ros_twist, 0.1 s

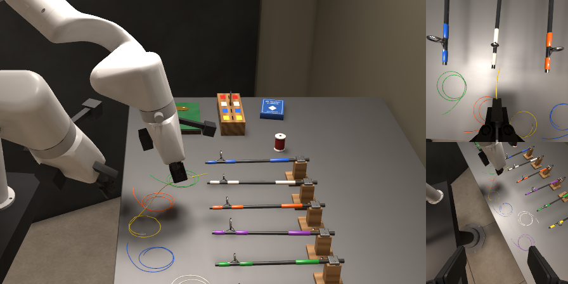R 436 -144 282, 15 53 -84, 95 -32 -3, 89. L 556 195 96, 26 5 -96, 20 -98 1, 0. Camera 703 -1127 930, -5 87 -49, 100 7 3

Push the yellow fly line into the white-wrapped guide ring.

right_twist: {linear: {x: 0.000, y: 0.001, z: 0.000}, angular: {x: 0.00, y: 0.00, z: 0.00}}
right_gripper: {position: 0.089}
left_twist: {linear: {x: 0.056, y: 0.018, z: -0.013}, angular: {x: 0.00, y: 0.00, z: 0.31}}
left_gripper: {position: 0.000}
